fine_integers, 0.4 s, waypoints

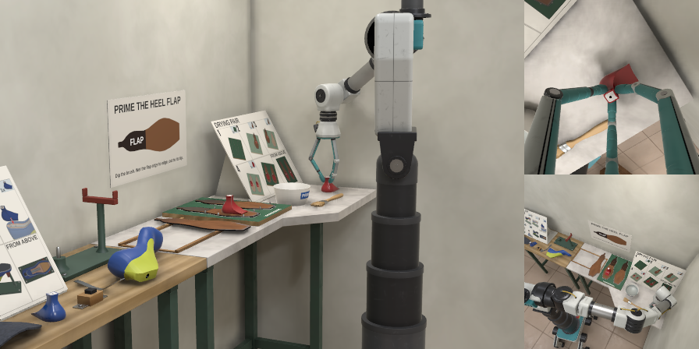R 244 -769 46, 0 0 -100, -99 -11 0, 14, tips 0 -14 199, 11 6 198, -11 7 199. Base. Camera -24 1996 543, 18 -97 -17, -98 -18 -1
24399,-76911,4575,23336,-20990,-58,1421,0,-1425,19870,1114,625,19846,-1129,739,19891,0,0,0

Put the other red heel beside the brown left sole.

24838,-76108,8905,22865,-21509,-59,0,0,-731,19677,357,221,19584,-329,-61,19591,0,-23,3
